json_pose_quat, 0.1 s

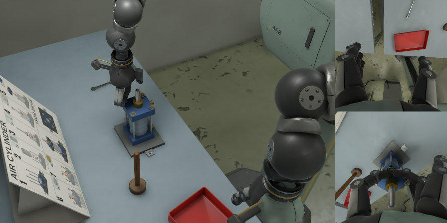R 549 -194 155, 0 0 -100, -67 -75 0, 4, tips 0 -12 129, 23 95 136, 0 10 131, -23 94 137. L 536 401 340, 0 0 -100, 0 -100 0, 126, tips 0 76 145, 23 -74 147, 0 -74 147, -23 -74 147. Base. Camera 866 606 996, -35 -60 -72, -88 47 4
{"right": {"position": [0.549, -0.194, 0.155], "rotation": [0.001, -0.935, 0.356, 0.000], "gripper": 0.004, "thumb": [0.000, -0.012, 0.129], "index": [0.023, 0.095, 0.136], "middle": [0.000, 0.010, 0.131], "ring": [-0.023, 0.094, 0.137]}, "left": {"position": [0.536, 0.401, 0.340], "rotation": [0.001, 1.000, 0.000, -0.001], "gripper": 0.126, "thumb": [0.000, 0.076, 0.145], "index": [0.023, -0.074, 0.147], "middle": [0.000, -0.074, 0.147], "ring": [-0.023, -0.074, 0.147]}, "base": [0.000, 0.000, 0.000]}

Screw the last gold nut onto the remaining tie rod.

{"right": {"position": [0.549, -0.194, 0.154], "rotation": [0.000, -0.839, 0.544, 0.000], "gripper": 0.000, "thumb": [0.000, -0.007, 0.126], "index": [0.023, 0.090, 0.139], "middle": [0.000, 0.001, 0.126], "ring": [-0.023, 0.089, 0.140]}, "left": {"position": [0.537, 0.401, 0.340], "rotation": [0.000, 1.000, 0.000, -0.001]}}
